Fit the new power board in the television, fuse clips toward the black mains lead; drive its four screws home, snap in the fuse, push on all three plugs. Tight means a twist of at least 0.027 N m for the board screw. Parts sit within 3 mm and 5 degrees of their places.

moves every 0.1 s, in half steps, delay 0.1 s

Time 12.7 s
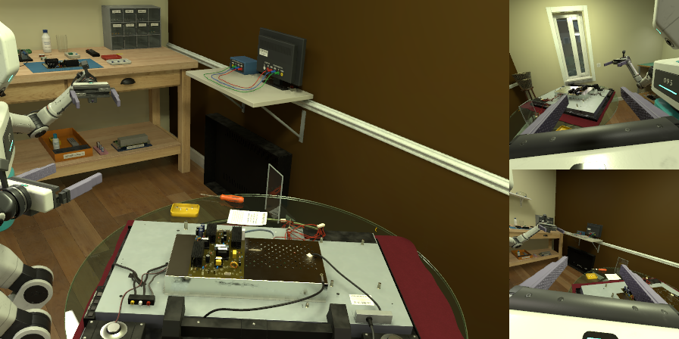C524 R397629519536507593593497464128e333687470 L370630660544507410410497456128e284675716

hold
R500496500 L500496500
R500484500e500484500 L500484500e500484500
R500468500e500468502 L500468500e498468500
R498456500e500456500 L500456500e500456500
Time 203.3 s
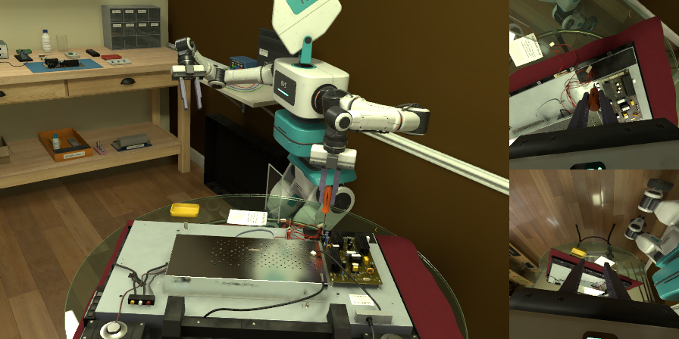C524 R447645710520582446594500535046e466634798 L565668570500600500600500497022e632610604

L502500500500392500500e498496500
L500498500500390500500
L500500500500390500500
L502500500500392500500e501494502
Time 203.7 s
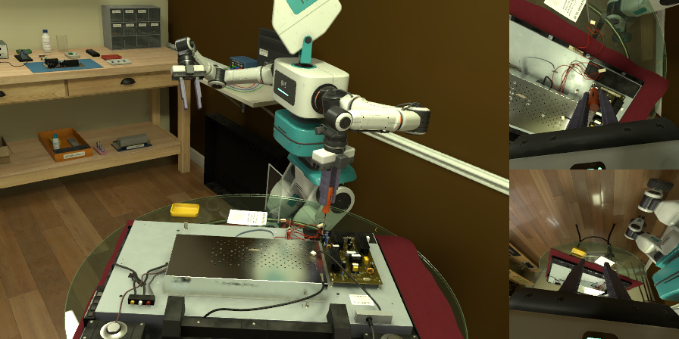C524 R447645710520582446594500535046e466634798 L565668570500600500569500572022e632608604

L500500500500392500500
L500500500500392500500e500498500
L500500500500392500500
L500500500498392501500
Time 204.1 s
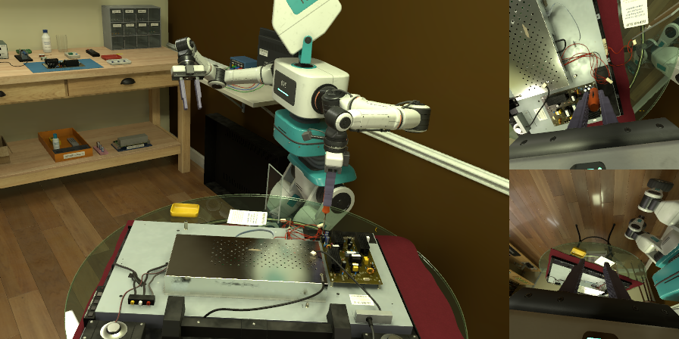C524 R447645710520582446594500535046e466634798 L566668570500600500494500600022e632607605

L500500500498390500500e501494502
L500498502500392500500
L500500500500392500500
L500500500500392500500e501492502
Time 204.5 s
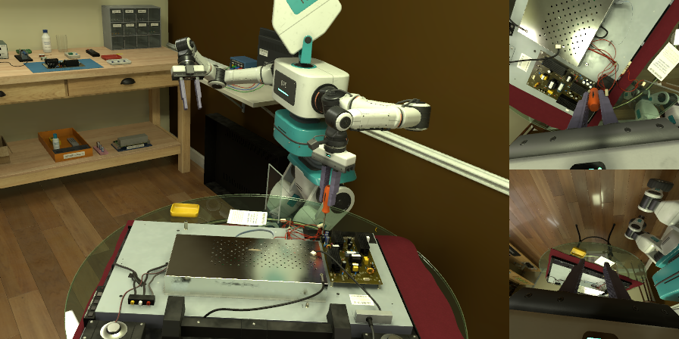C524 R447645710520582446594500535046e466634798 L566668570500600500422500562022e632605605

L500500500500392500500
L500500500500390500500e498496500
L500500502500390500500
L500500502500392500500
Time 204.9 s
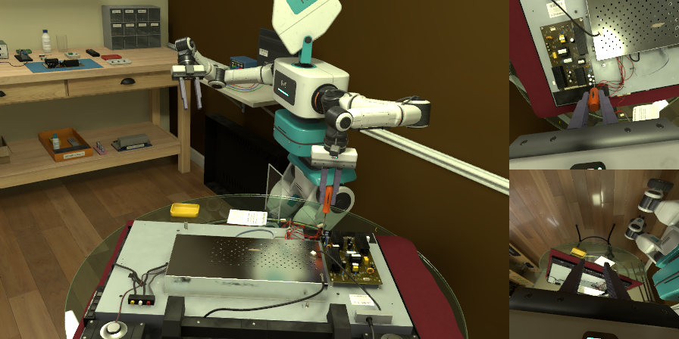C524 R447645710520582446594500535046e466634798 L565668570500600500401500484022e632604605

L500500500500392500500e501494502
L498500500500392500500
L498500500500392500500
L500498500500390500500e500492502
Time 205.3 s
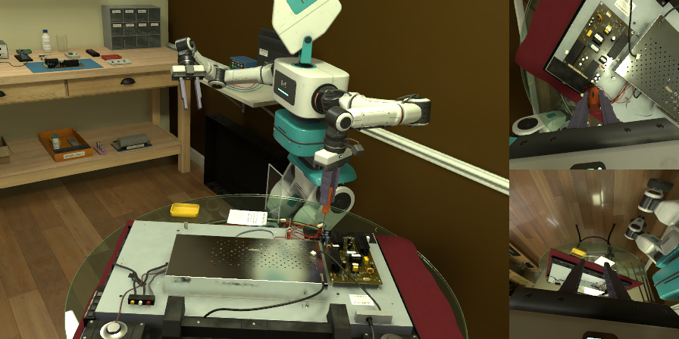C524 R447645710520582446594500535046e466634798 L565669570500600500445500416022e632601606

L500500500500398500500
L500508500500438500500
L500514500500486500500
L500512500500544500500
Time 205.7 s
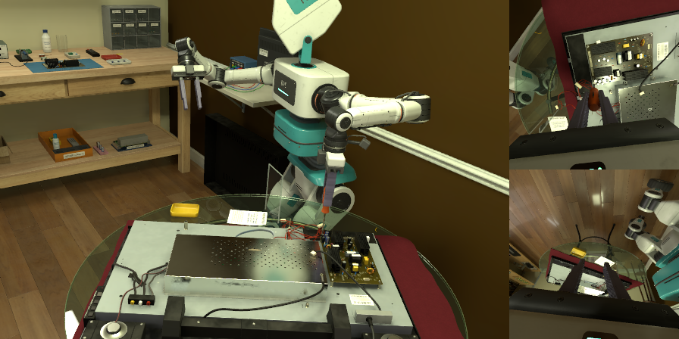C524 R447645710520582446594500535046e466634798 L565669570500600500501500400022e632600606

L500510500500588498500e501514496
L500510500500606498500
L502510500500612500500
L502510499500612500500
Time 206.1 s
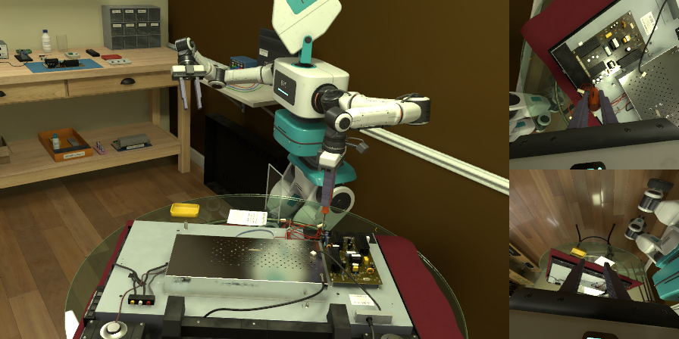C524 R447645710520582446594500535046e466634798 L565669571500600500441500419022e632602606

L500510498500612500500e500512498
L500510498500612498500e501516496
L500510498500610500500e502514499
L500510498500610500500
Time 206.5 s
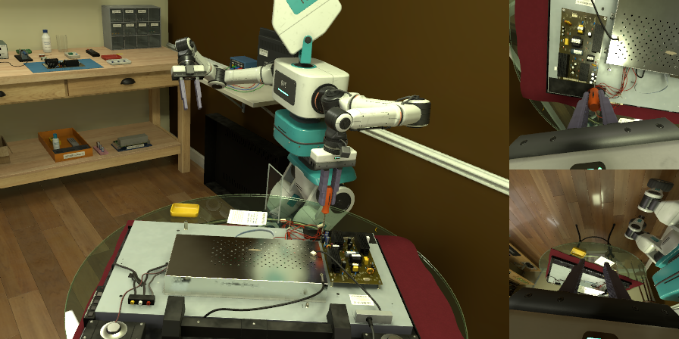C524 R447645710520582446594500535046e466634798 L565669571500600500401500489022e632605605

L500510498500612500500
L500510498500612500500
L500510498500612500500e504510501
L500510498500612500500e504510501
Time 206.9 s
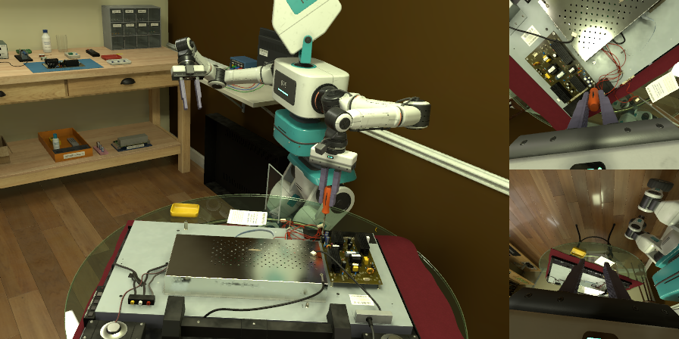C524 R447645711520582446594500535046e466634798 L566669571501600500425500566022e632606605

L500510498500612500500e504510501
L499510498500612500500e504508501
L499510498500610500500e499508498
L499510498502610500500e499508498
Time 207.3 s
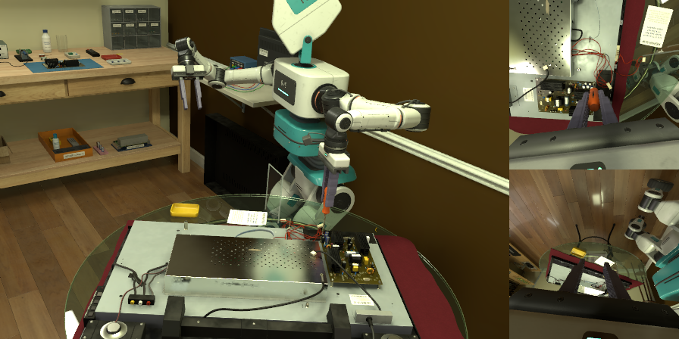C524 R447645710520582446594500535046e466634798 L566669570501600500499500600022e632607604

L499510498502612500500e504508501
L498510500500612500500e502506500
L498510500500612500500e502506500
L500510500502612500500e502506500
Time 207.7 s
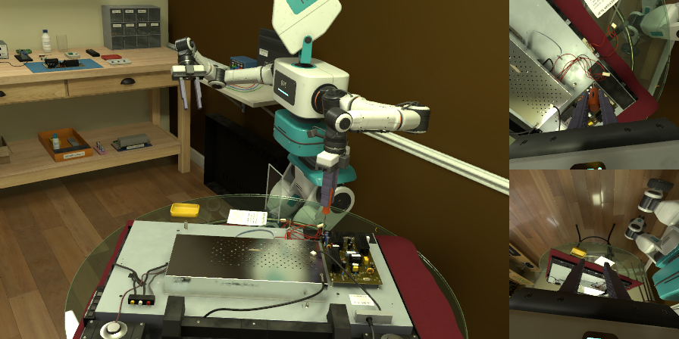C524 R447645711520582446594500535046e466634798 L565669570501600499573500568022e632609604

L500510500502612500500e502506500
L500510500502610500500e502506500
L500510500502610500500e502508500
L500510500502612500500
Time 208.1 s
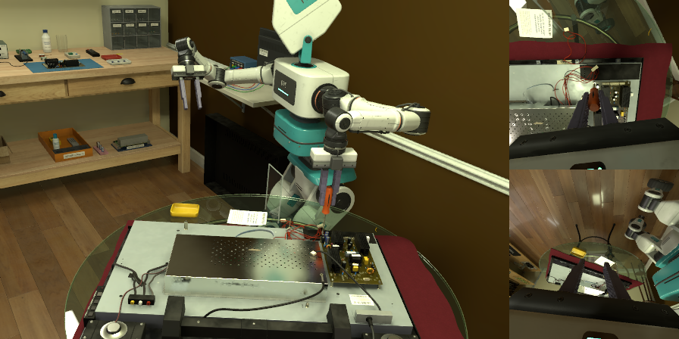C524 R447645710520582446594500535046e466634798 L565669570500600500600500492022e632610604

L500510502500604500500
L500510502500566500500
hold
hold
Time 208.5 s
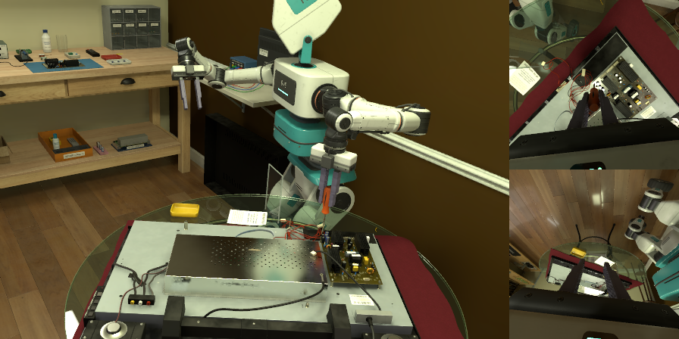C524 R447645711520582446594500535046e466634798 L565669570500600499578500438022e632610604

hold
L500504500
L500496500502494499500
L500496500502456500500
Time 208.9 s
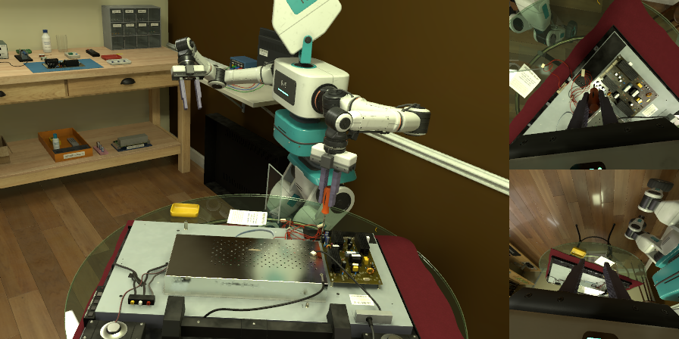C524 R447645710520582446594500535046e466634798 L565669570500600500578500438022e632610604

L500498500500414500500e500500500
L500498500500396500500
L500500498500392500500
L500500498500392500500e503494503
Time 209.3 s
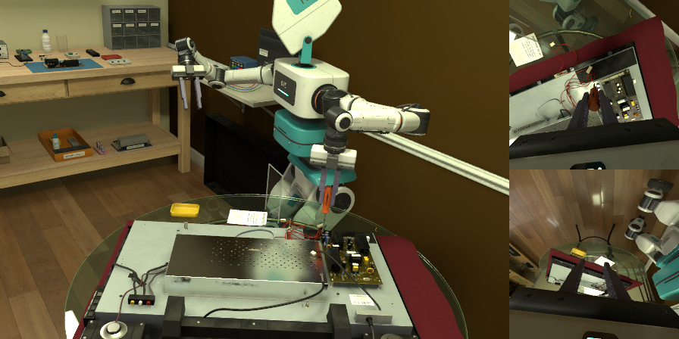C524 R447645710520582446594500535046e466634798 L565669570500600500600500497022e632609604

L500500500500392500500
L502500500500392500500e503498503
L502500500500390500500
L500500500500390500500
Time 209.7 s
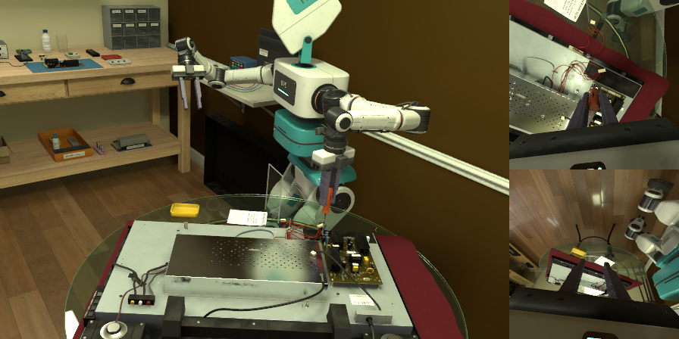C524 R447645710520582446594500535046e466634798 L566669570500600500569500572022e632608604

L500500500500392500500e498496500
L500500502498392500500
L500500502498392500500
L500498500500392500500e501492502
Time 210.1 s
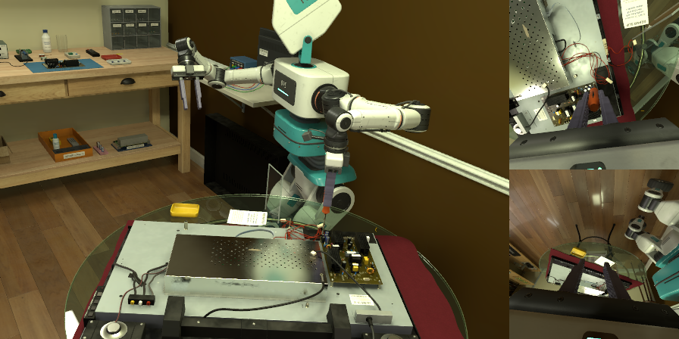C524 R447645710520582446594500535046e466634798 L566669570500600500493500600022e632606605

L500498500500392502500
L500500500500392500500e503496503
L500500502500390500500
L500500500500390500500
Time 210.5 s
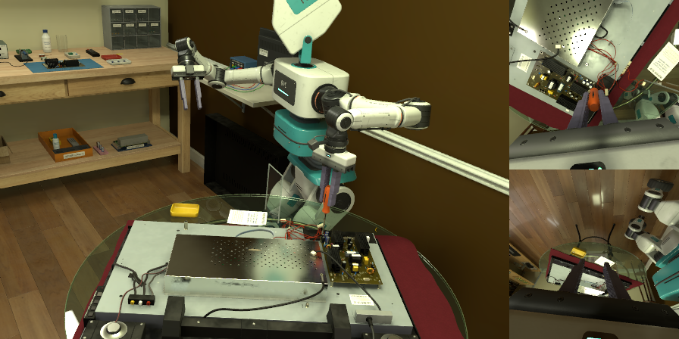C524 R447645710520582446594500535046e466634798 L566669570500600500422500562022e632605605

L500500500500392500500e498496500
L500500500500392500500
L500500500500392500500
L500500502500392500500e500492502
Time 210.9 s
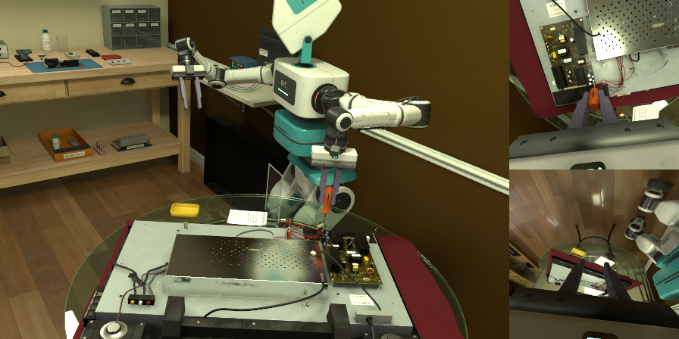C524 R447645710520582446594500535046e466634798 L566669570500600500401500484022e632603606

L498500500500392500500
L498500500500390500500
L500500500500390500500e500492502
L500500500500392500500
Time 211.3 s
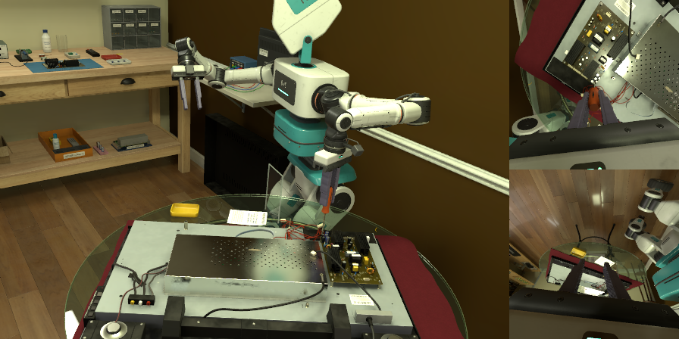C524 R447645710520582446594500535046e466634798 L565669570500600500446500416022e632601606

L500500500500400500500
L500508500500438500500
L500514500500486500500
L500512500500542500500e499512496
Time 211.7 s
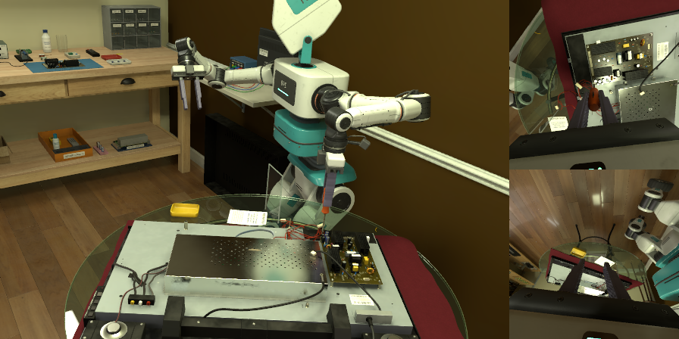C524 R447645710520582446594500535046e466634798 L565669570500600500500500400022e631599606

L500512500502588499500e503516497
L500512500502608499500e501514496
L500512500500612500500e502512499
L502512500500612500500e504510501
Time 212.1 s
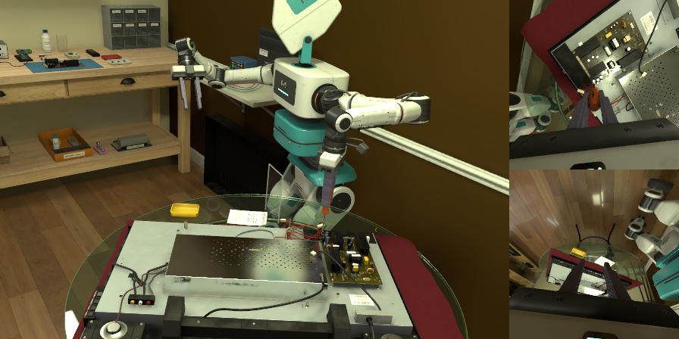C524 R447645710520582446594500535046e466634798 L565669570500600500441500419022e632602605

L502512500500612500500e502510500
L500512498500610500500e500512498
L500512498500610500500
L500512498500612500500
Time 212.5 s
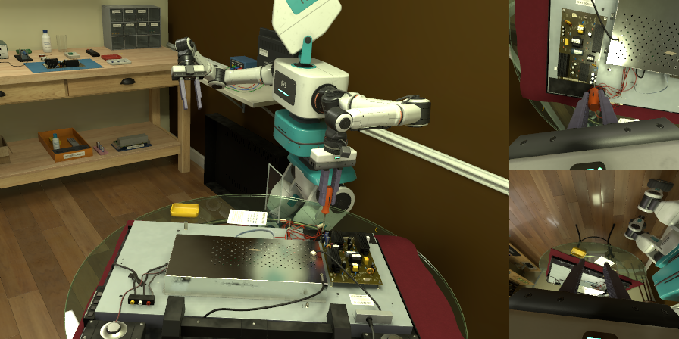C524 R447645711520582446594500535046e466634798 L565669571500600500401500489022e632604605

L500512498500612500500
L500512498500612500500e500512498
L500512498500612500500e502516499
L500512498500612500500
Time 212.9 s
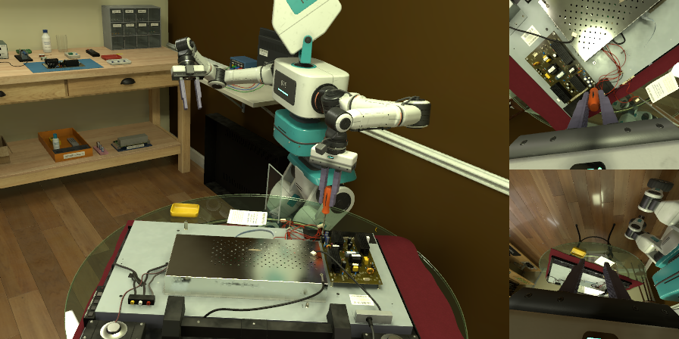C524 R447645711520582446594500535046e466634798 L566669570500600500425500566022e632606605

L500512498500612500500
L499512498500612500500
L499512498500610500500e500512498
L499512498500610500500
